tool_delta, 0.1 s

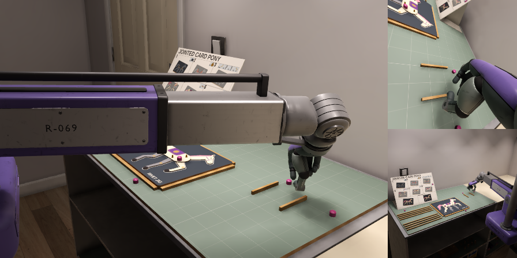R 232 396 749, -1 100 0, 6 0 100, 7, tips 17 29 104, 18 66 105, 6 36 87, -8 31 78, -18 32 70. Base. Camera 452, 0 33 94, 100 0 0

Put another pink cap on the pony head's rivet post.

R445464508500499506499t500500500i500500500m500499500r500500500l500500501
